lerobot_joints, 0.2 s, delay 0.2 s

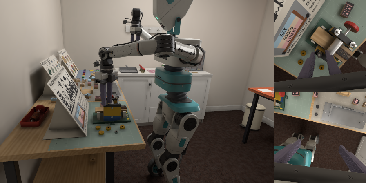R joints 138 56 -90 125 -44 106 -105, 262 -216 1196, 0 0 -100, 0 -100 0, 128. L joints 104 34 -112 84 103 -78 -2, 526 197 960, 0 0 -100, -76 -65 0, 34. Torso joints 395. Base. Camera 655 1122 1327, -29 -91 -31, -96 29 5
{"right_j1.pos": 137.9, "right_j2.pos": 56.4, "right_j3.pos": -89.8, "right_j4.pos": 125.0, "right_j5.pos": -44.0, "right_j6.pos": 105.8, "right_j7.pos": -104.6, "right_grip.pos": 100, "left_j1.pos": 104.3, "left_j2.pos": 33.7, "left_j3.pos": -112.1, "left_j4.pos": 84.4, "left_j5.pos": 103.5, "left_j6.pos": -77.7, "left_j7.pos": -2.2, "left_grip.pos": 26, "t1.pos": 395.1, "forward.pos": 0.0, "left.pos": 0.0, "turn_left.pos": 0.0}

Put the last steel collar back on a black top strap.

{"right_j1.pos": 137.9, "right_j2.pos": 56.4, "right_j3.pos": -89.8, "right_j4.pos": 125.0, "right_j5.pos": -44.0, "right_j6.pos": 105.8, "right_j7.pos": -104.5, "right_grip.pos": 100, "left_j1.pos": 105.5, "left_j2.pos": 33.9, "left_j3.pos": -111.2, "left_j4.pos": 84.4, "left_j5.pos": 104.2, "left_j6.pos": -79.4, "left_j7.pos": -2.4, "left_grip.pos": 26, "t1.pos": 395.1, "forward.pos": 0.0, "left.pos": 0.0, "turn_left.pos": 0.0}
